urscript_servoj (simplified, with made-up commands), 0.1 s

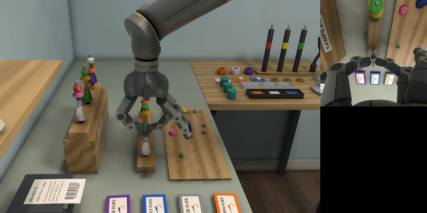R joints -53 50 -54 97 28 68 123, 613 152 99, 0 0 -100, -94 -35 0, 8, tips 0 -18 158, 30 111 167, 0 13 160, -30 111 168. Torso joints 734. Camera 370 827 538, 26 -85 -45, -95 -30 2
servoj([-0.9274, 0.8706, -0.9388, 1.6963, 0.4868, 1.1868, 2.1507])
rq_move(242)
set_thumb([0.000, -0.018, 0.158])
set_index([0.030, 0.111, 0.167])
set_middle([0.000, 0.013, 0.160])
set_ring([-0.030, 0.111, 0.168])
set_torso([0.734])

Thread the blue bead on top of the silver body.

servoj([-0.9421, 0.8270, -0.9773, 1.7011, 0.4361, 1.2338, 2.1702])
rq_move(223)
set_thumb([0.000, -0.024, 0.158])
set_index([0.030, 0.116, 0.164])
set_middle([0.000, 0.022, 0.160])
set_ring([-0.030, 0.116, 0.165])
